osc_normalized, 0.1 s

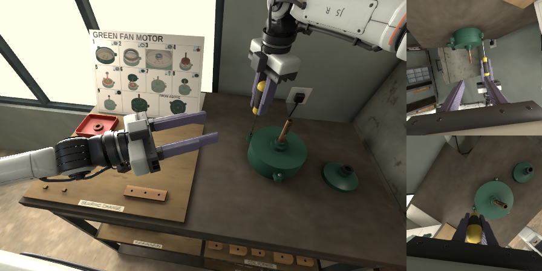R 594 -50 176, -1 0 -100, -85 -53 0, 29. L 438 72 225, 54 -84 -6, 84 54 0, 60. Base. Head 12 49. Camera 146 16 534, 65 14 -75, 21 -98 0

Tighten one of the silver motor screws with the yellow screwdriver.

[0.000, 0.000, 0.000, -0.003, 0.000, -0.360, 1.00, 0.000, 0.000, 0.000, 0.000, 0.000, 0.000, 0.07, 0.000, 0.000, 0.000, 0.000, 0.000]
